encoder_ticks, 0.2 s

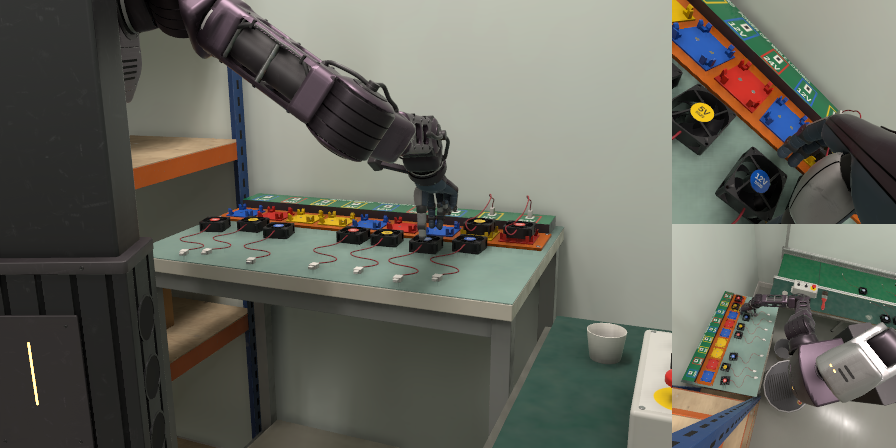R joints -42 47 35 99 52 -44 7, 285 -518 43, 0 0 -100, 93 -36 0, 61, tips 13 3 105, 20 76 105, 6 76 106, -8 34 56, -18 33 50. Torso joints 732. Base. Camera -962 -442 379, 97 7 -25, 6 -100 -3
1568,2578,2446,3174,2640,1548,2131,61,13,3,105,20,76,105,6,76,106,-8,34,56,-18,33,50,732,0,0,2048

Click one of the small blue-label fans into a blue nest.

1605,2578,2405,3132,2637,1573,2118,58,13,4,105,20,75,105,6,75,105,-8,34,56,-18,33,49,732,0,0,2048
